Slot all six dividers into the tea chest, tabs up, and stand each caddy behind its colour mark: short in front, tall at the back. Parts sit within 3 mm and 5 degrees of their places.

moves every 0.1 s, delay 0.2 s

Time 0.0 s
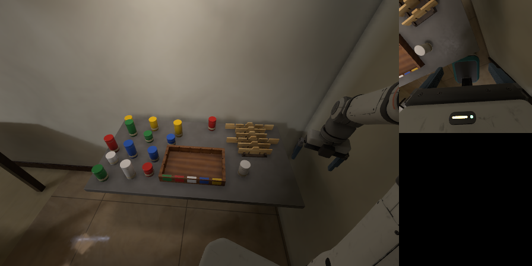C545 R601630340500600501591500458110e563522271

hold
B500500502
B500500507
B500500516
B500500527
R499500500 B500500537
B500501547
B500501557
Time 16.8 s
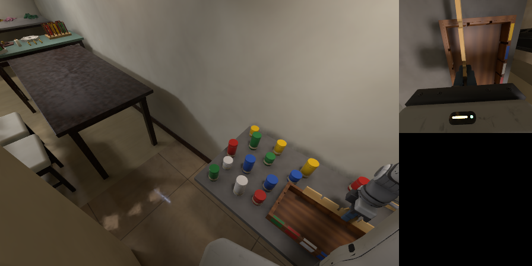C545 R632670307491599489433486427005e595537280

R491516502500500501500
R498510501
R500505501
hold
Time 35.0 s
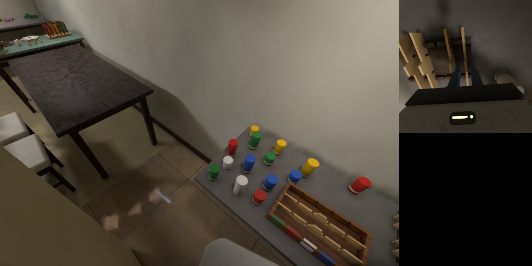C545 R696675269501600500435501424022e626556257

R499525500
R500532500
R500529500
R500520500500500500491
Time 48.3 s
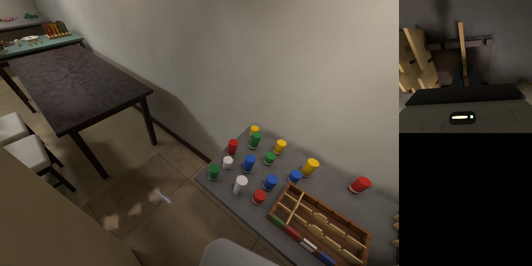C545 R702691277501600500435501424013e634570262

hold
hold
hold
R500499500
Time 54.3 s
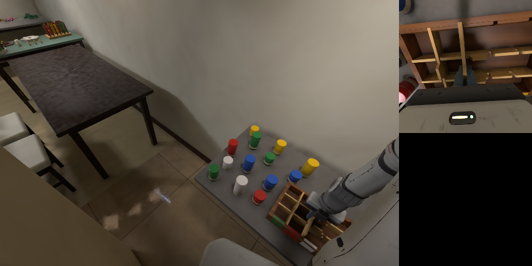C545 R611684311500600501573500432005e590537287

R500506500
R500512499
R500516500
R500515500
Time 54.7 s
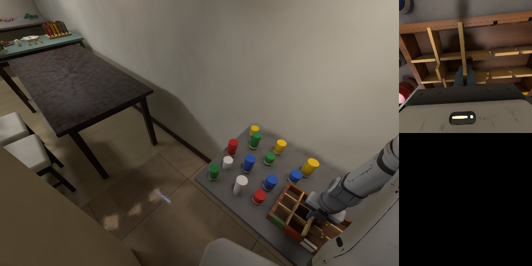C545 R611684311500600501573500432005e590538288

R500511500
R500506500500500500517
hold
hold
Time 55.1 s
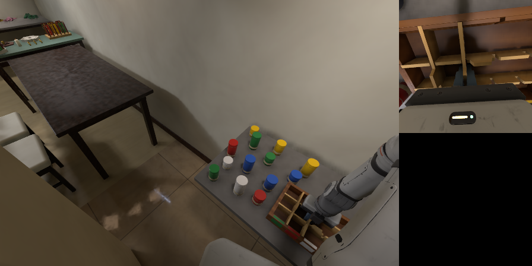C545 R611691311500600501573500432005e594542292

hold
hold
hold
hold
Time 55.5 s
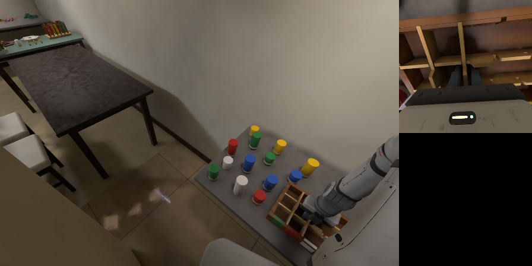C545 R611691311500600501573500432022e594543292

hold
R500495500
R500488500
R500476500
R501466499
R509463498500504500500
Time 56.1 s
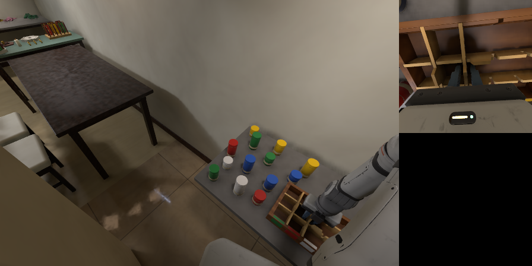C545 R611688311500600501573500432022e593541291

R519466496500508500500
R532473494500513500500
R540479493500517500500
R544485492500519500500
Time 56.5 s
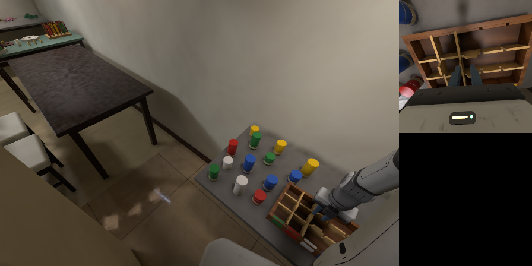C545 R617673310500600501568500426022e586532281

R546489492500519500500
R546492492499519500500
R545493492499519500500
R545494492500519499500
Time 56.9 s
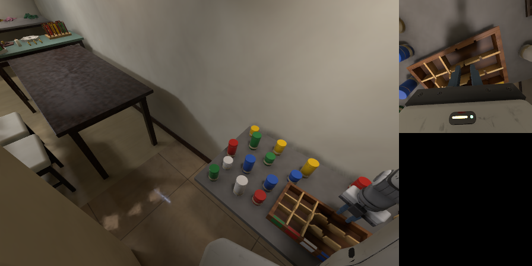C545 R635667306500600501545501411022e590532275

R545495491500519499500
R545496492500519499500
R545497492500519500500
R544497492500519500500
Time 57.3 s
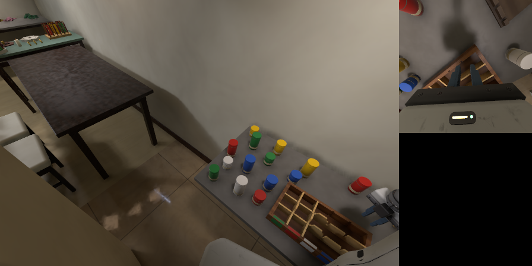C545 R654664303500600501519500402022e599536273

R545497492500519500500
R545498492500519499500
R545499492500519499500
R544500491500519500500
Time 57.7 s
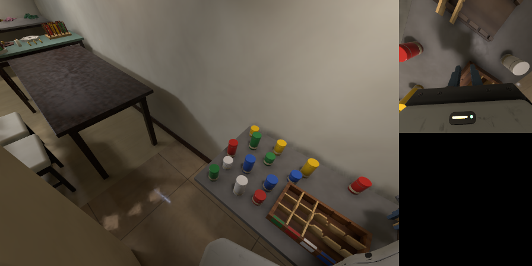C545 R673663300500600501491501400022e608542271

R545501491500519500500
R545503492500519499500
R545504492500519499500
R544508492500518500500
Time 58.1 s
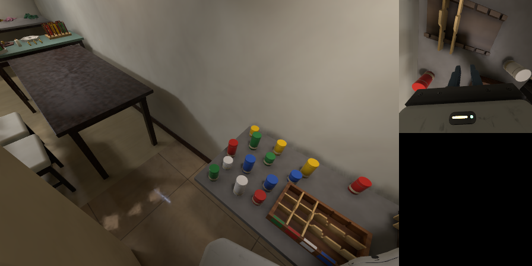C545 R692663296500600501464501407022e618551270

R543512492500518500500
R536519494500515499500
R526523495500511499500
R514520497500506499500
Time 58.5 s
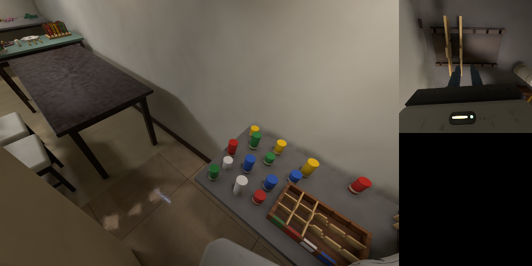C545 R710667293500600500441500419022e629564269

R505515499
R500508500
R499504500
hold
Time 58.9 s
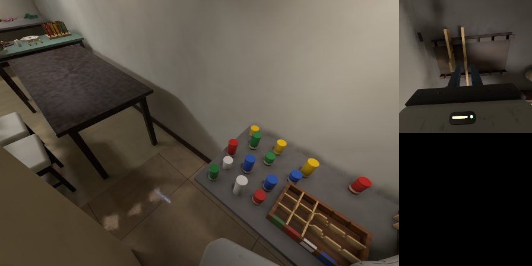C545 R715675292501600500435501424022e635574268

R500500500
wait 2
R500506501
R500513501
R499525500
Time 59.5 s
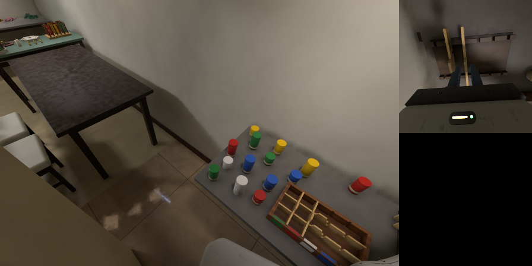C545 R715676292501600500435501424022e635574269

R499532500
R500529500
R501519500500500500491
R500510500
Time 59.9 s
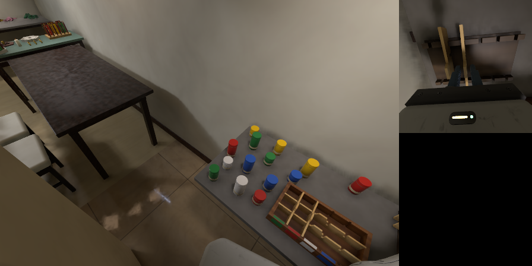C545 R715685292501600500435501424022e637579269

R499506500
hold
hold
R500499499500500500487
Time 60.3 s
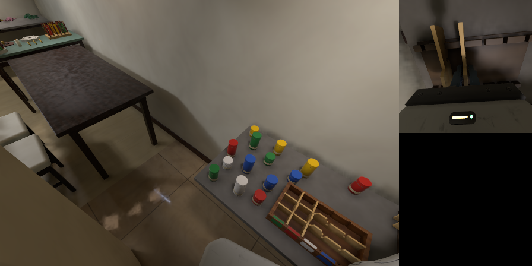C545 R715691292501600500435501424013e639583270

hold
hold
hold
R500499500
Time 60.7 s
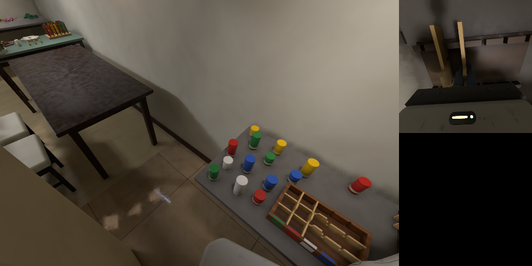C545 R715691292501600500435501424005e639583270

R500494500
R500488500
R500479500
R499474500
R500476500
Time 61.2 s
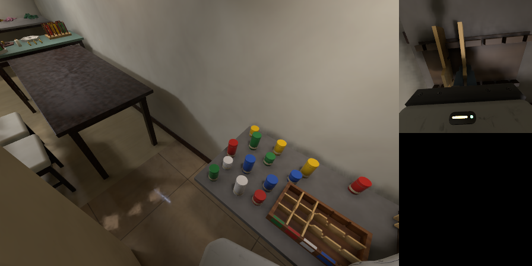C545 R715688292501600500435501424005e638582269

R500483500
hold
R500497500
hold
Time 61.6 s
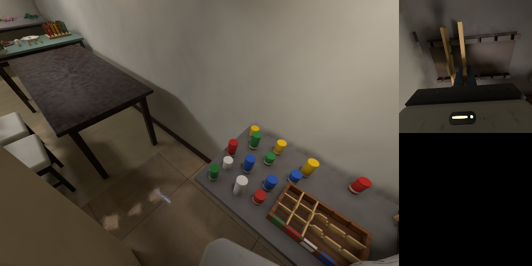C545 R715679292501600500435501424005e636576269

hold
R498494500500499500500
R495488501500498500500
R485481502501493500500
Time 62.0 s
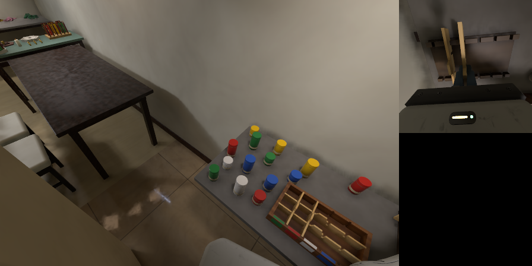C545 R715678292501600500435501424005e636576269

R474479503502488500500
R465480503502484500500
R460485504502481501500
R458490504502480501500
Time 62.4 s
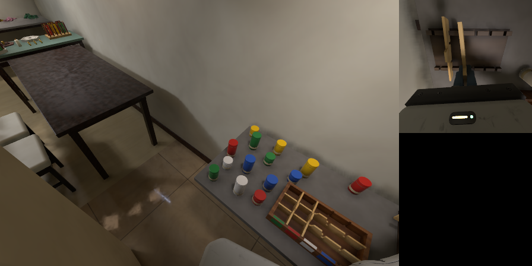C545 R708671293501600502445503417005e631567268

R458492504503480501500
R458493504503480501500
R458495504502480501500
R458496504502480501500
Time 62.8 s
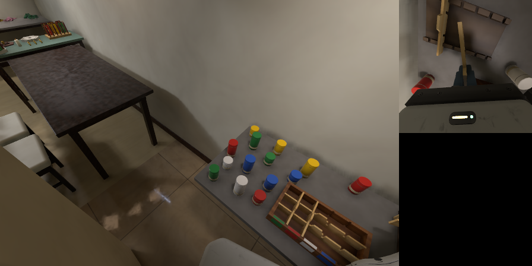C545 R690667295500600506471506404005e621553268

R457497504503481500500
R457498504503480500500
R457498504502480501500
R458499504502480501500
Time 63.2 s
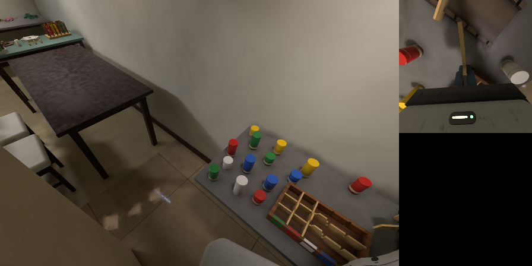C545 R672665296498600509499509400005e612544267

R458500504502481501500
R458500504502480501500
R458501504503480501500
R458503504503480500500
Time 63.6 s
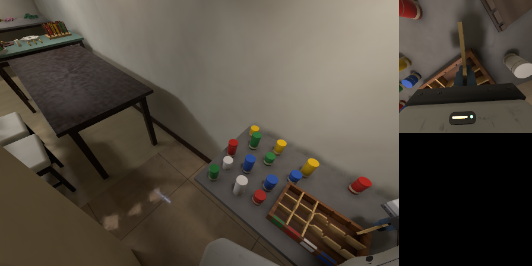C545 R655665298495599511528512405005e604537267

R458505504503480500500
R457508504502480501500
R458512503502481501500
R464518503502483500500
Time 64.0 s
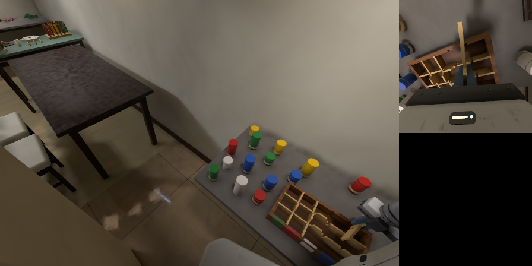C545 R637667300491599512555515418005e596533268

R471523502502487500500
R483522501501492501500
R493517501
R499510500
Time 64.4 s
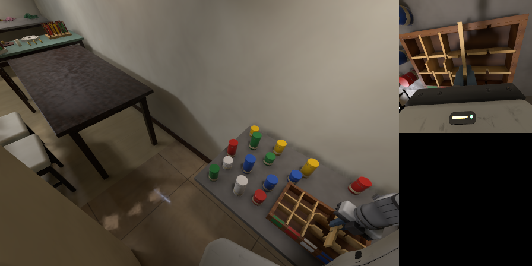C545 R623675301488598512571517432005e595533272

R500505500
hold
hold
hold
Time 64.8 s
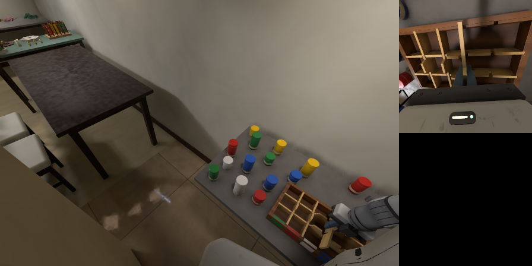C545 R622679301487598512572518433005e598536274

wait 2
R500502499
R500505499500500499500
R500505499
R500503499
R501502498
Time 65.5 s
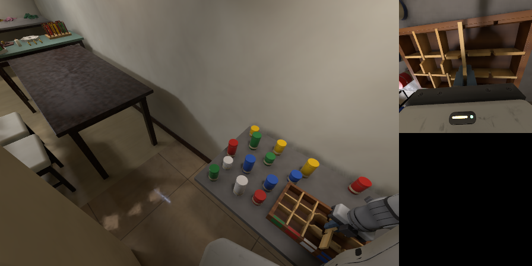C545 R622680301488598512572517433005e599537275

R502502498
R502502498497500497500
R500503500494500494500
R499505500492500492500
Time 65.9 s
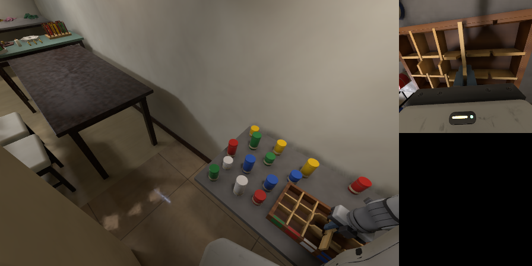C545 R623681300488599512572517433005e600537275

R499506501492500491500
R500503501495500494500
hold
R500500500500500500500
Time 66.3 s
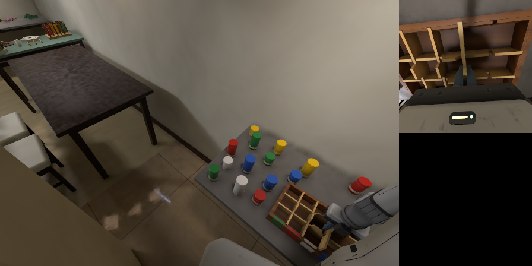C545 R622683300498600502573503432005e597537279

R500500500
hold
R500500500
R500506500
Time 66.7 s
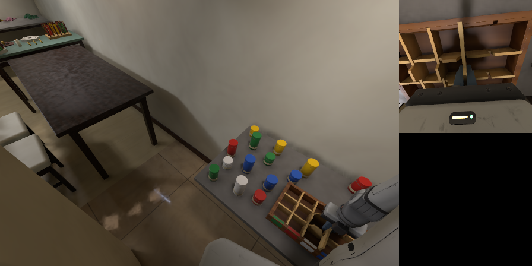C545 R622684300501600501573500432005e597538280

R500512500
R500516500
R500516499
R500511499
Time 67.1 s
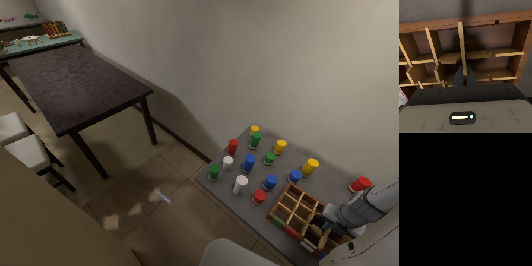C545 R622686300501600501573500432005e598539282

R500506500500500500517
hold
hold
hold
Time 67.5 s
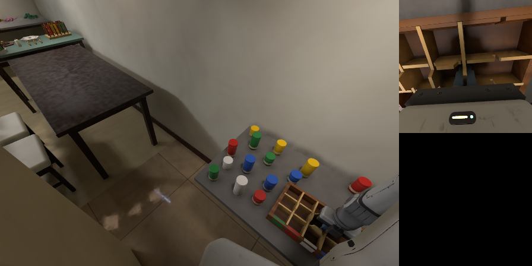C545 R622691300501600501573500432005e602543284

hold
hold
R500494500
R500486500
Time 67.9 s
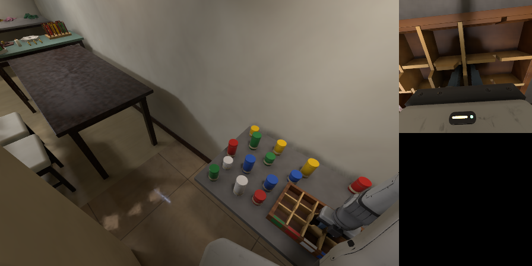C545 R622691300501600501573500432022e602543284

R499473499
R501463499500501500500
R512461500500505500500
R525465500500511500500
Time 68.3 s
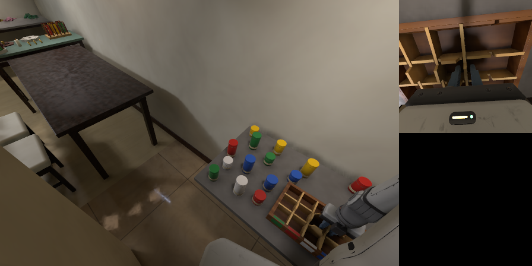C545 R622683300501600501573500432022e598539281

R537474500500516500500
R543481500500519500500
R546487500500520500500
R547490500500520500500
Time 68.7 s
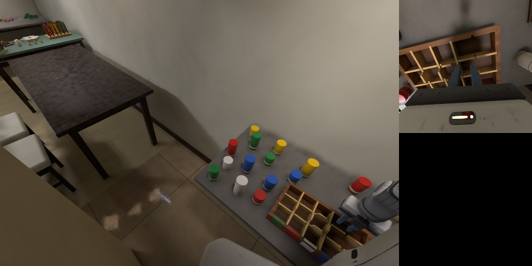C545 R634670300501600501560500420022e592532273

R546492499500520500500
R546493499500520500500
R546494500500520500500
R546495500500520500500
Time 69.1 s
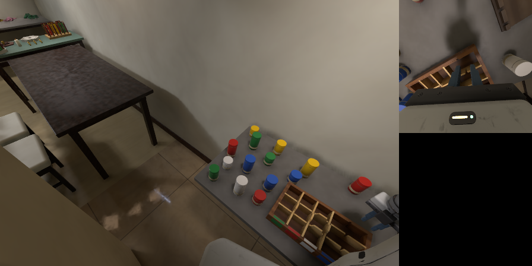C545 R653666300500600501535501406022e599535271

R546496500500520499500
R546497499500520499500
R545498499500520500500
R545499499500520500500
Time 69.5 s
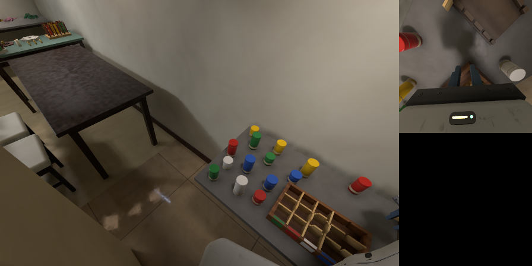C545 R672663300501600501506501400022e608542271

R546499500500520499500
R546500500500521499500
R546502500500521500500
R546504499500520500500
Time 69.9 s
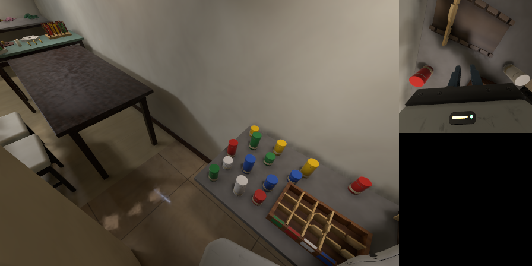C545 R692663300501600501476501403022e618551271

R546506499500520499500
R544510500500519499500
R539517500500517499500
R532523500500514500500
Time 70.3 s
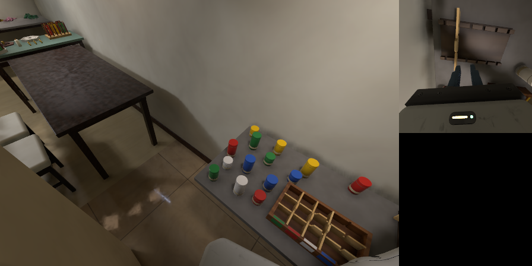C545 R711665300501600500449501414022e629565272

R519522500500508500500
R507517500500503499500
R501510500
R500505500
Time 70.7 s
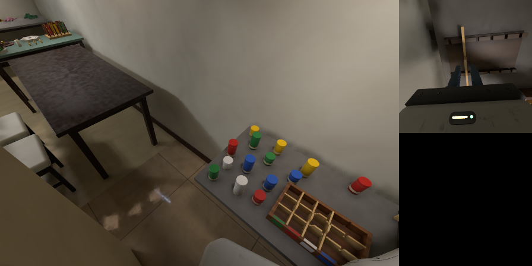C545 R722674300500600500435500424022e638583272

hold
hold
hold
R499506500
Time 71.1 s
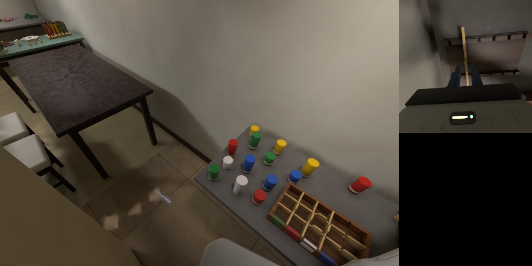C545 R722675300501600500435501424022e638585273

R500514500
R500525500
R500531500
R500529500
R500520500500500500491
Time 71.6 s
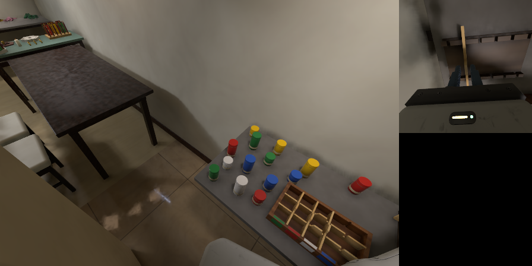C545 R722681300501600500435501424022e639588273

R500511500
R500505500
hold
hold
